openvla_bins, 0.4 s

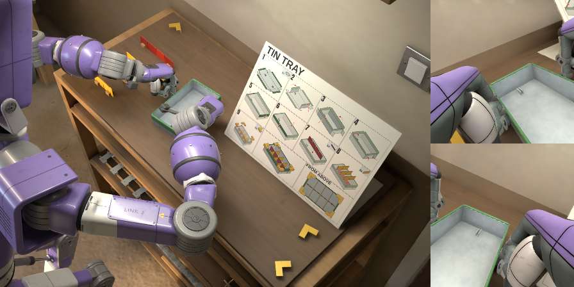R -33 -74 1471, -11 32 94, 61 -72 32, 0, tips 21 44 80, 17 49 125, 6 44 74, -10 40 66. L -127 -143 1522, 33 65 68, -76 61 -22, 0, tips 21 -44 80, 18 -42 122, 6 -44 74, -10 -40 66. Base. Camera 1184, -1 -60 -80

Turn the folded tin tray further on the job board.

129 125 130 128 130 130 0 128 128 128 128 128 127 128 128 128 128 128 128 129 125 130 128 130 131 0 128 128 128 128 129 128 128 128 128 128 128 128 128 128 128
